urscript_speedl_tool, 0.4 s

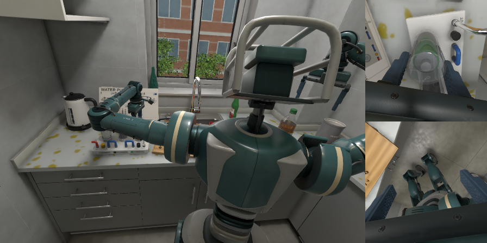R 520 227 604, 0 100 0, 74 0 -67, 110. L -232 522 881, 0 100 0, -24 0 -97, 58. Base. Camera 686, 3 50 87, 100 -7 0

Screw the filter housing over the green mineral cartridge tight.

speedl(in_tool([0.000, 0.000, 0.000, 0.00, 0.00, 0.00]), a=5) # right
rq_move(0) # right
speedl(in_tool([0.001, -0.001, -0.001, -0.01, 0.00, 1.91]), a=5) # left
rq_move(146) # left
set_base([0.000, 0.000, 0.000])
